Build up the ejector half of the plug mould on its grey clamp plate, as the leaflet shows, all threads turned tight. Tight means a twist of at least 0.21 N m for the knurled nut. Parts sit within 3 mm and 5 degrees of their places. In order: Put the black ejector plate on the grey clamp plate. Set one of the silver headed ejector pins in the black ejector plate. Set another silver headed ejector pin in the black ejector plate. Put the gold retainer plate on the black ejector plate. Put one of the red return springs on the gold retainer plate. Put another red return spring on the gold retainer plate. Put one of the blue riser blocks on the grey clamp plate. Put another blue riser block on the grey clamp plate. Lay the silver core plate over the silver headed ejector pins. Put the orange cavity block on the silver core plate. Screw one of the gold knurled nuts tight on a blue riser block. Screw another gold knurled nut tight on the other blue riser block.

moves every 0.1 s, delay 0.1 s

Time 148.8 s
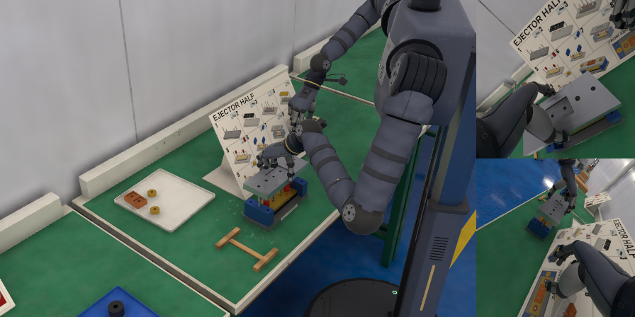C535 R558744652500600499437499423039t515520624i524574626m506574625r490540566l478539560e626654712 L532745586499600500578501438084t515501625i524403625m507402625r490457556l478458551e575709494

L501496500
hold
hold
hold
L501498500
L502500500
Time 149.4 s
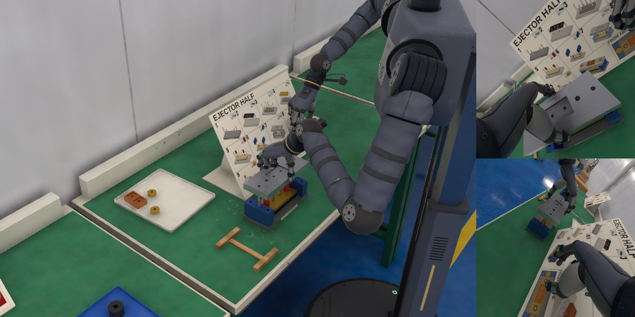C535 R558744652500600499437499423039t515520624i524574626m506574625r490540566l478539560e626654712 L532745586499600500578501438084t515501625i524403625m507402625r490457556l478458551e575709494

L502501499
L502501498500499499500
L501501498
L501501499
L501502500
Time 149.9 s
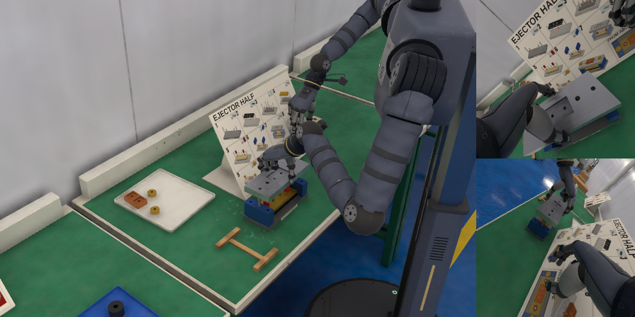C535 R558744652500600499437499423039t515520624i524574626m506574625r490540566l478539560e626654712 L532747586500600500579500438084t515501625i524403625m507402625r490457556l478458551e576709494

L501502500
L501501500
L500501500
L500501500
L501501500
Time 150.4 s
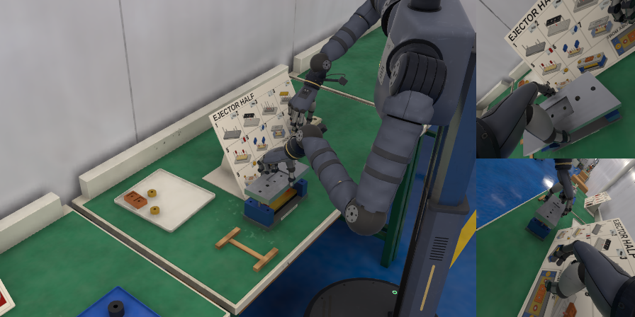C535 R558744652500600499437499423039t515520624i524574626m506574625r490540566l478539560e626654712 L532750586500600500579500438084t515501625i524403625m507402625r490457556l478458551e577709494

L501501500
L501502500
L500502500
L498501500
L499500500
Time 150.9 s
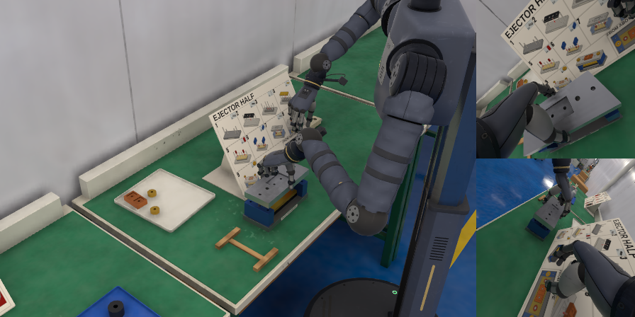C535 R558744652500600499437499423039t515520624i524574626m506574625r490540566l478539560e626654712 L532752586500600500579500438084t515501625i524403625m507402625r490457556l478458551e578709494

L502498500501500500500
L504498500
L503498499
L501497497
L500497498
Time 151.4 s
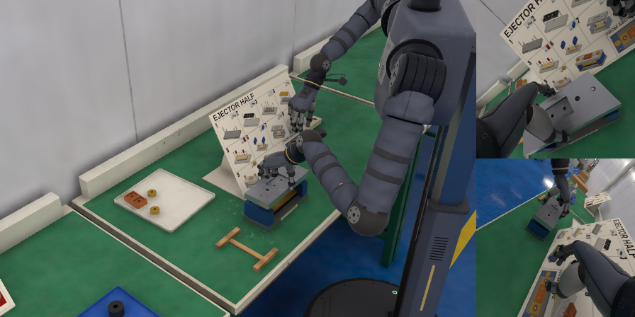C535 R558744652500600499437499423039t515520624i524574626m506574625r490540566l478539560e626654712 L533753586500600501579501438084t515501625i524403625m507402625r490457556l478458551e578709493

L500498501
L500497504
L500497501
L501497498
hold
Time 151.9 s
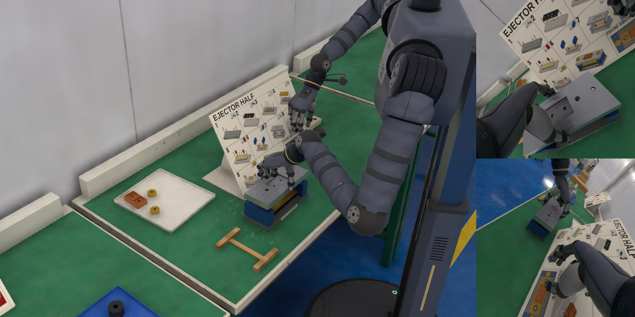C535 R558744652500600499437499423039t515520624i524574626m506574625r490540566l478539560e626654712 L532753586500600501579501438084t515501625i524403625m507402626r490457556l478458551e578709494

L501497500500500500500
L501499501
L500501500
L500501500
L500501500
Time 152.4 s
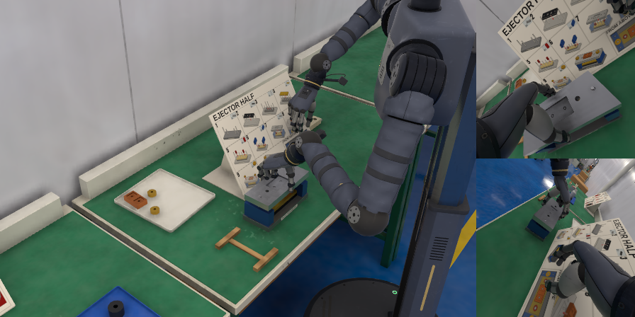C535 R558744652500600499437499423039t515520624i524574626m506574625r490540566l478539560e626654712 L533755586500600501579500438084t515501625i524403625m507402626r490457556l478458551e578709494

L501502500
L501502500
L501501500
L500501500
L500502500
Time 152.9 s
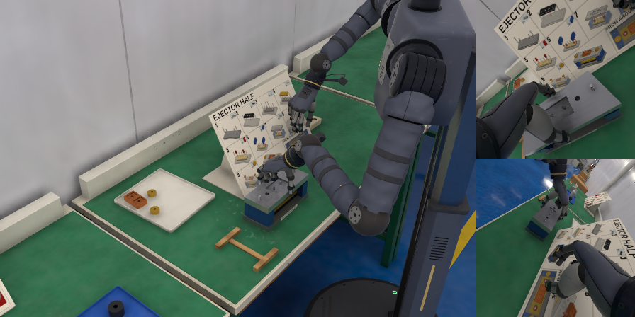C535 R558744652500600499437499423039t515520624i524574626m506574625r490540566l478539560e626654712 L533757586500600501579500438084t515501625i524403625m507402626r490457556l478458551e579710494

L501501500
L501501499
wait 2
L501503499t501479500i499511501m499510500
L501502499t499500500i500501500m500501500
L501501499t500501500i500499500m500499500
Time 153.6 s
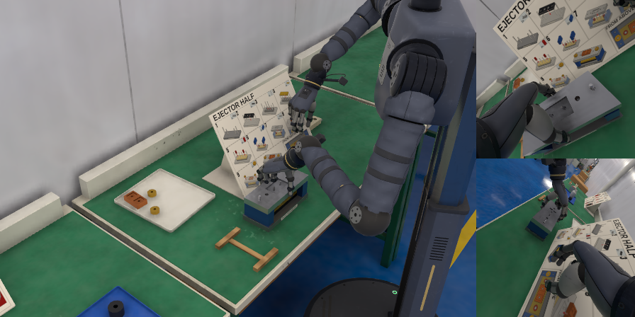C535 R558744652500600499437499423039t515520624i524574626m506574625r490540566l478539560e626654712 L532758586500600501579501438085t515502624i524402625m506402625r490457556l478458551e579710494

L501499499t500503500i500498500m500498500
L501495499t500503500i500497500m500497500
L500489499t500508499i500494499m500494500r500501502l500501501
L500485500m500494500r500503503l501503503
L500486500m500496500r500502506l500502505
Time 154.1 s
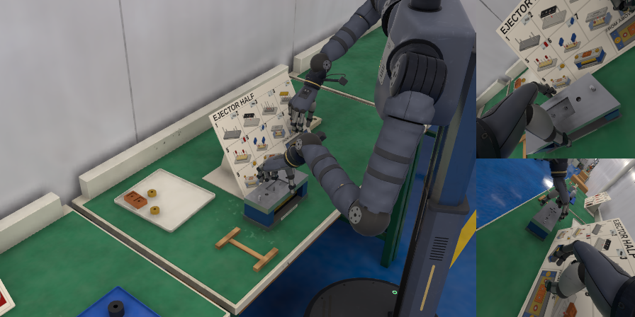C535 R558744652500600499437499423039t515520624i524574626m506574625r490540566l478539560e626654712 L533755586500600501579501438096t514510624i524395624m506396625r490458557l478459552e579710494

L500491500m500499500r500501504l500501503
Ll500500502
Lr500500502l501500502
hold
R500498500 L501499501r500500502
R499489501 L503492505r500500502l500500502
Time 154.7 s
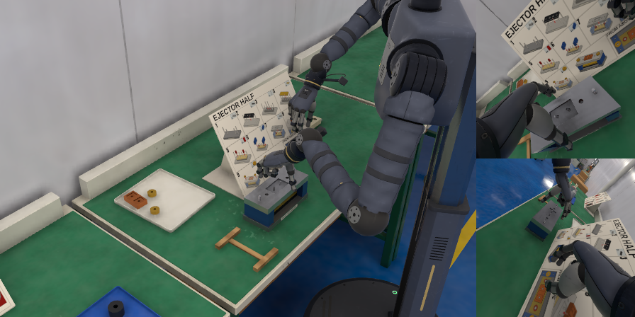C535 R558744652500600499437499423039t515520624i524574626m506574625r490540566l478539560e626654712 L533752585500600501579501438096t515512623i524394624m506393625r490460563l479461557e578709494

R496477502 L506484510500499500500r500500502
R492464505 L508475516500498500500r500500502l500500502e494504517
R489454509 L508467522500498500500
R485451513 L504463526499497500500
R481452516 L500462528499496500500
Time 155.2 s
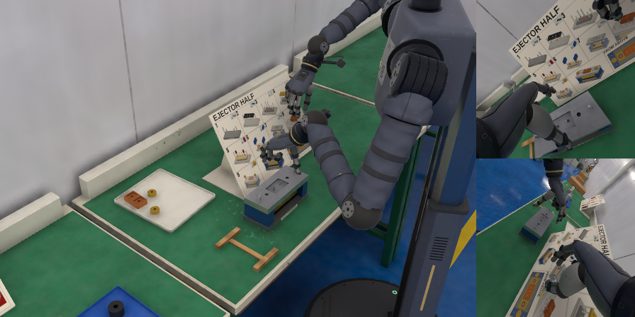C535 R554726655499600499437499423039t515520624i524574626m506574625r490540566l478539560e628645713 L536739594500600501580501441096t515512623i524394624m506393625r490460566l479461560e576711501

R477456521 L492463529500496500500
R473460525 L484466529500497500500
R471464529 L477470528500497500500
R469467531 L472472527500496500500
R469470531 L471475525500497500500
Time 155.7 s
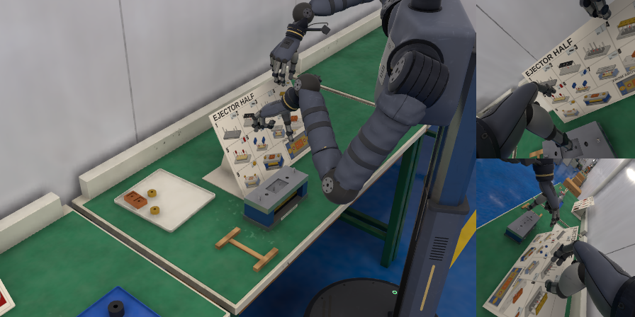C535 R541704669500600499437499423039t515520624i524574626m506574625r490540566l478539560e628640714 L528721609500600501584501446096t515512623i524394624m506393625r490460566l479461560e567710524

R471473528 L474478523500498500500e472480525
R477479522 L480484517500498500500e470479514
R485486515 L486489511e476483506
R493493507 L493494505e488491502
R498497501 Le496497500
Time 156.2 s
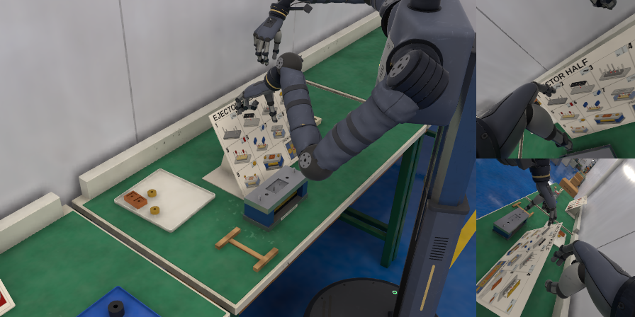C535 R528692681500600499437499423039t515520624i524574626m506574625r490540566l478539560e620647714 L517712619500600500586500449096t515512623i524394624m506393625r490460566l479461560e553701536

hold
hold
hold
hold
L499501499
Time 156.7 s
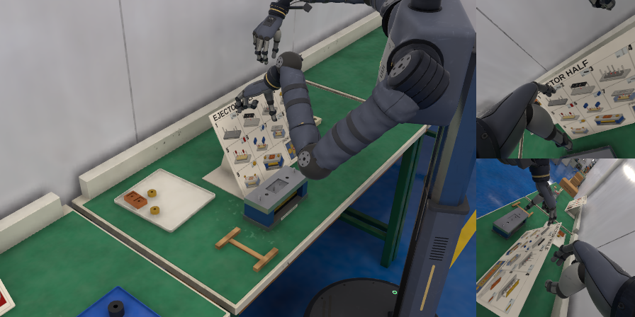C535 R528692681500600499437499423039t515520624i524574626m506574625r490540566l478539560e619647714 L517712619500600500586500449096t515512623i524394624m506393625r490460566l479461560e552700536

R500501500 L499501499
hold
hold
hold
B500500504
L500500499 B500500517
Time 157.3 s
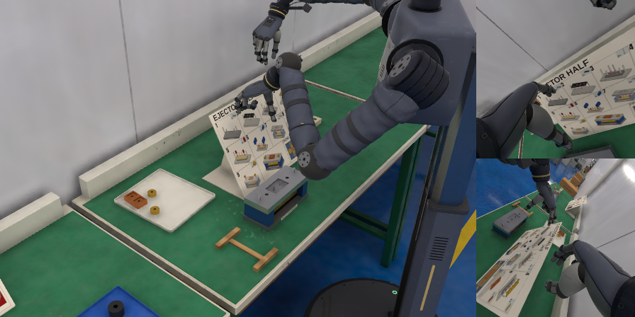C535 R528692681500600499437499423039t515520624i524574626m506574625r490540566l478539560e619647714 L517712619500600500586500449096t515512623i524394624m506393625r490460566l479461560e552700535

B500500535
R498499497 L499500498500499500500 B500500551
R497499496501499500500 L498500497 B500500560
Re498498500 B500500564
B500500561
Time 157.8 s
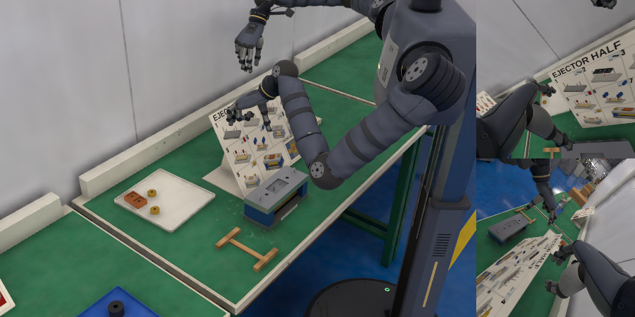C535 R511692662500600499451499413039t515520624i524574626m506574625r490540566l478539560e599647711 L510712600500600500594500465096t515512623i524394624m506393625r490460566l479461560e558700525

B500500552
L502500501 B500500538
R502500502 B500500521
B504500506
R501500502 L500500502 B515500499
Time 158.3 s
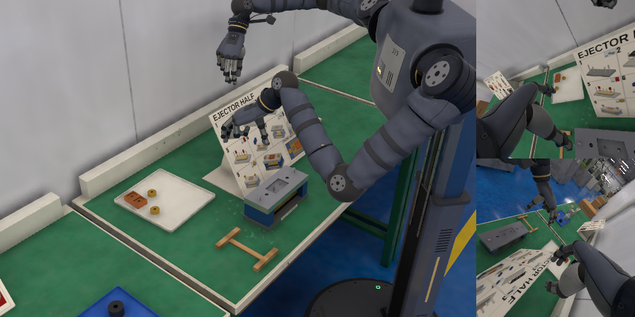C535 R499692644500600500464500407039t515520624i524574626m506574625r490540566l478539560e576647704 L508712582500600500598500479096t515512623i524394624m506393625r490460566l479461560e567700514

B530500499
B543500500
B552500500
L495502498 B555500501
B554500501
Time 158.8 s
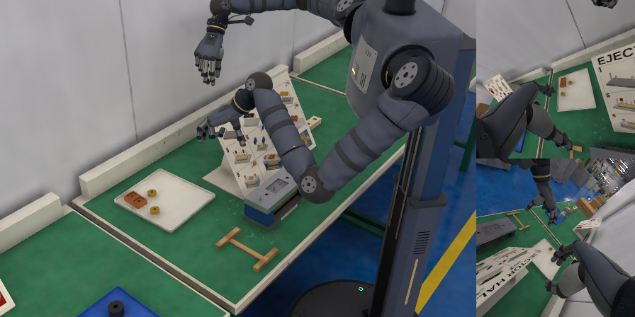C535 R479692642500600499464499407039t515520624i524574626m506574625r490540566l478539560e559646702 L487712580500600500598500479096t515512623i524394624m506393625r490460566l479461560e550700512

B547500500
B535500500
B520500500
B507500498
B500500491
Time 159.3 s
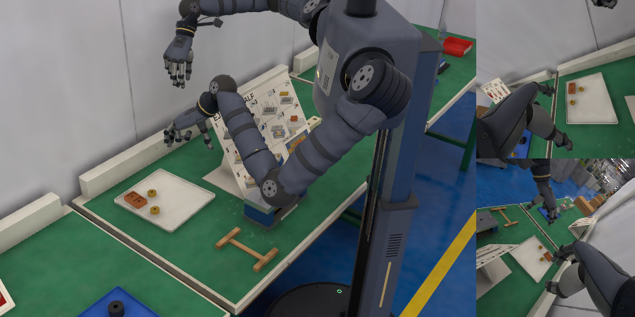C535 R459693639500600499464500407039t515520624i524574626m506574625r490540566l478539560e536646698 L467713577500600500598500479096t515512623i524394624m506393625r490460566l479461560e528700508

B499500480
R502499502 B499500468
R499501502499501500500 L498501502 B500500457
L498501502500501500500 B500500448
R500501501 B500500441
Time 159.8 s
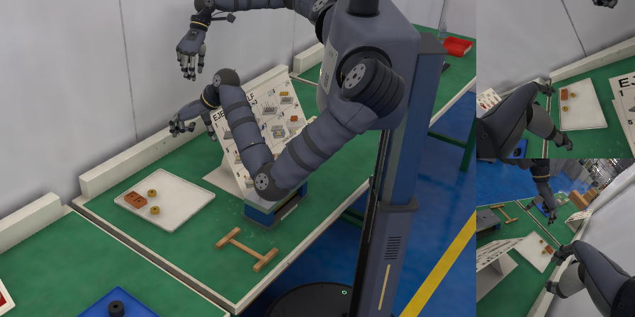C535 R469692653500600499453499412039t515520624i524574626m506574625r490540566l478539560e549646703 L470712590500600500595500469096t515512623i524394624m506393625r490460566l479461560e523700514

R502499501 B500500434
R503499500 L502499500 B500500428
B500500425
B500500423
B500500422
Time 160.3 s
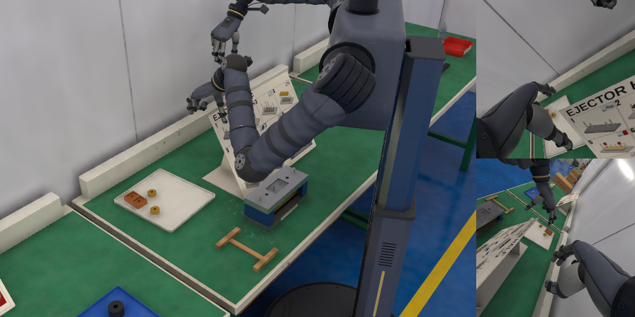C535 R496692682499600499432499427039t515520624i524574626m506574625r490540566l478539560e585646709 L481712621500600500583500444096t515512623i524394624m506393625r490460566l479461560e511700533

B500500423
B500500426
B500500430
B500500436
B500500443
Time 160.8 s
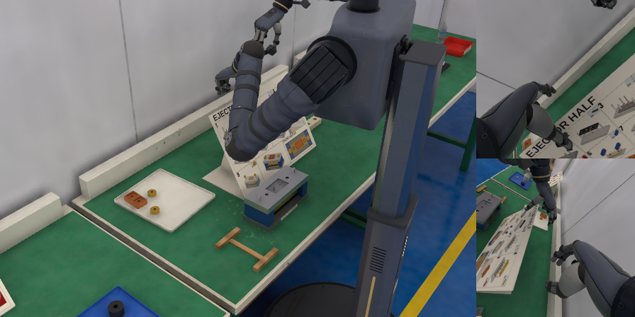C535 R532692703499600499414499449039t515520624i524574626m506574625r490540566l478539560e625646704 L500712649500600500564500423096t515512623i524394624m506393625r490460566l479461560e505700556

B500500452
B500500462
R499499499 B500500472
R498499499 L499500499 B500500483
R497500499 L498500498
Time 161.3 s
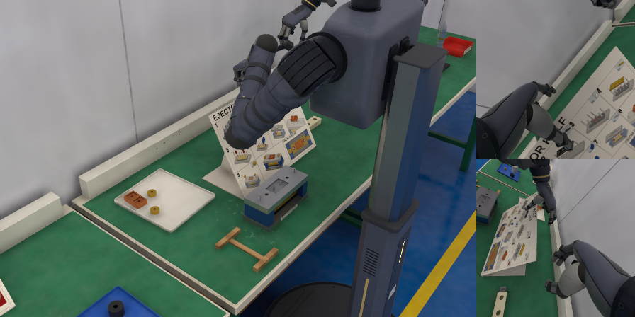C535 R553692710499600499407499462039t515520624i524574626m506574625r490540566l478539560e647646696 L513712662500600500552500414096t515512623i524394624m506393625r490460566l479461560e504700571

L498500498500499500500
hold
L500500500500500500500
hold
hold
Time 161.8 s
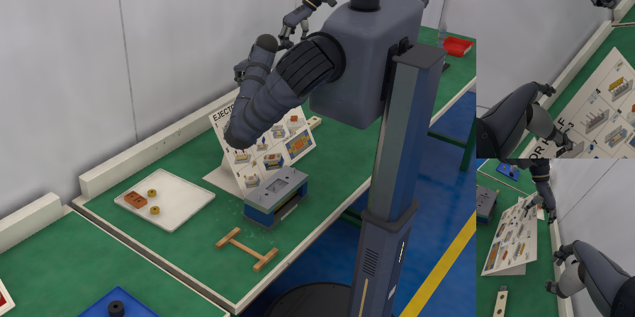C535 R552692710499600499407499463039t515520624i524574626m506574625r490540566l478539560e648646695 L513712661500600500552500414096t515512623i524394624m506393625r490460566l479461560e504700571

hold
hold
L499489499500498500500t500495501i500510502m500505500
L496477498500496500500t500489502i500517502m500512500e490488509
L485470494500492500500t500488501i500515501m500512500e473478508
L472470489500488500500t500488500i500511500m500512500e461471502
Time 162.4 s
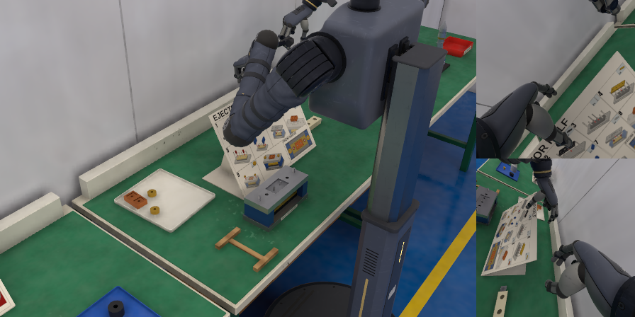C535 R552692710499600499407499463039t515520624i524574626m506574625r490540566l478539560e648646695 L512707661500600500554501416090t515506624i524404626m506399625r490460566l479461560e502698573

L459485484500485500500t500491500i500510500m500512500e459473490
L452502481500483500500t500490500i500510500m500512500e461477479
L452512480500481499500t500489500i500504500m500511500e470485475
L454514480500481499500i500504500m500505500e483495477
L457515481500481500500t500498500i500502500m500504500e492502480
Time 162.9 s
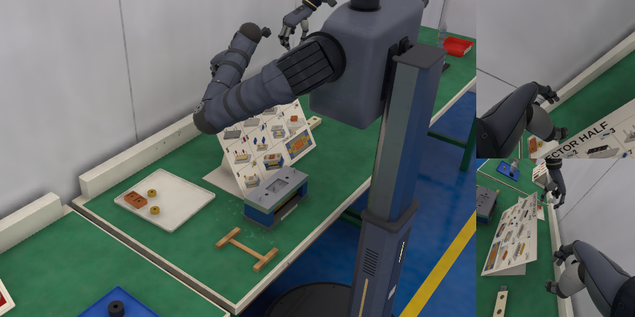C535 R552692710499600499407499463039t515520624i524574626m506574625r490540566l478539560e648646695 L491702653500600501576501435055t515489625i524420626m506418625r490460566l479461560e482685567

L460516481500481501500i500501500m500501500e495504482
L462515480500481501500t501495499i500503499m500504499r500500499l500500499
L462515479500481500500t500498500i500501500m500501500r500500501l501500500
L463514478500482500500t500499500
L465514477499481500500i500499500r500500501
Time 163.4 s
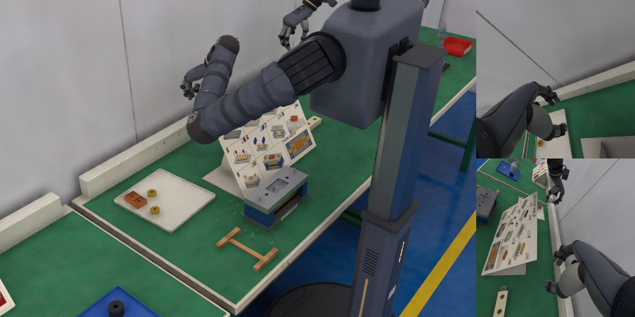C535 R553692710499600499407499463039t515520624i524574626m506574625r490540566l478539560e648646695 L469711642500600501594501467045t515483624i524424625m506423625r490460565l479461559e480687557

L467514476500481501500
L468514475500481501500
L468514474500481500500e497501488
L469513472500481500500e496499488
L470513471500481501500
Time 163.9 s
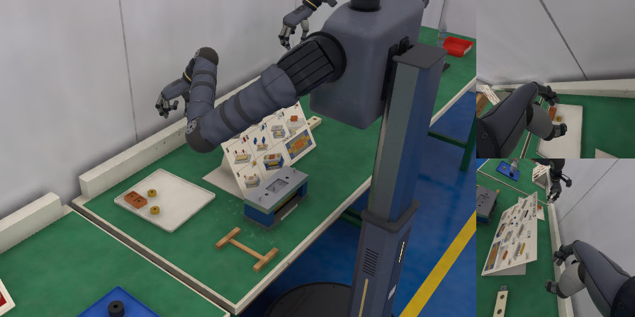C535 R553692710499600499407499463039t515520624i524574626m506574625r490540566l478539560e648646695 L450718628499600501600501502047t515484625i524423625m506423625r490460566l479461560e479689550

L471514469499482501500
L471515467499482500500
L471515466500481500500
L472518465500481500500
L472521465500481501500e499500490
